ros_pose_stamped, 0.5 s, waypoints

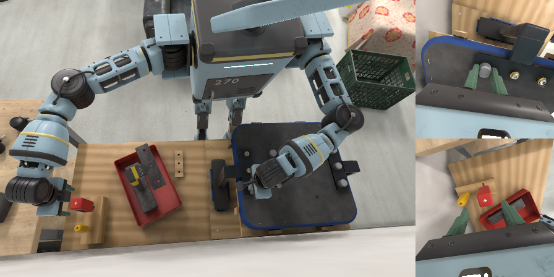R 444 -665 1003, 0 0 -100, -100 10 0, 72. L 493 -9 993, 1 -1 -100, -99 11 -1, 27. Base. Camera 623 -268 1836, -38 13 -91, 16 98 7
right_pose: {position: {x: 0.4440, y: -0.6653, z: 1.0028}, orientation: {x: -0.671, y: 0.741, z: -0.001, w: 0.002}}
right_gripper: {position: 0.0718}
left_pose: {position: {x: 0.4933, y: -0.0086, z: 0.9930}, orientation: {x: 0.669, y: -0.743, z: 0.006, w: 0.001}}
left_gripper: {position: 0.0269}
base: {forward: 0.0000, left: 0.0000, turn_left: 0.000}

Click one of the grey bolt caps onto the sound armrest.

right_pose: {position: {x: 0.4444, y: -0.6650, z: 1.0027}, orientation: {x: -0.671, y: 0.741, z: 0.001, w: 0.001}}
left_pose: {position: {x: 0.4942, y: -0.0076, z: 0.9949}, orientation: {x: 0.669, y: -0.743, z: 0.004, w: 0.001}}
left_gripper: {position: 0.0439}
base: {forward: 0.0001, left: -0.0001, turn_left: 0.000}
